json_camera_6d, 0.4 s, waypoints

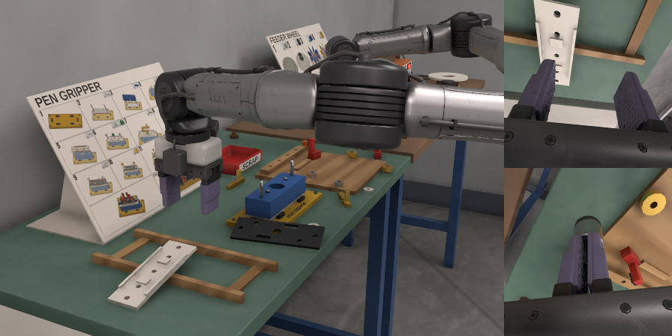R 228 -133 1700, 1 95 33, 29 31 -90, 5. L -98 51 1033, 1 95 32, 88 14 -45, 62. Base. Camera 518, 0 -95 -32
{"right": {"position": [0.228, -0.133, 1.700], "rotation": [0.956, -0.100, 0.275, 0.293, 0.311, -0.904], "gripper": 0.005}, "left": {"position": [-0.098, 0.051, 1.033], "rotation": [0.468, -0.284, 0.837, 0.884, 0.141, -0.446], "gripper": 0.062}, "base": [0.000, 0.000, 0.000]}

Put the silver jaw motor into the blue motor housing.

{"right": {"position": [0.205, -0.148, 1.640], "rotation": [0.954, -0.094, 0.286, 0.301, 0.304, -0.904], "gripper": 0.000}, "left": {"position": [-0.098, 0.051, 1.033], "rotation": [0.469, -0.277, 0.839, 0.883, 0.141, -0.447], "gripper": 0.062}, "base": [0.000, 0.000, 0.000]}
